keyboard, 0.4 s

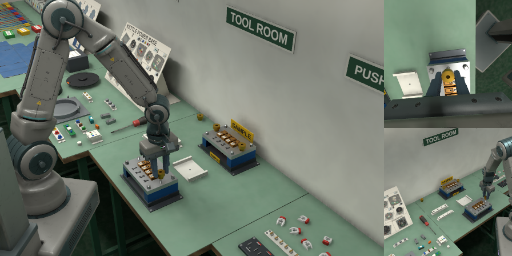R -101 828 1058, 0 100 0, -85 0 -52, 27. Base. Camera 943, 0 53 85, 100 0 0

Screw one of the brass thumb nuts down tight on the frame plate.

> f8 s1 x26
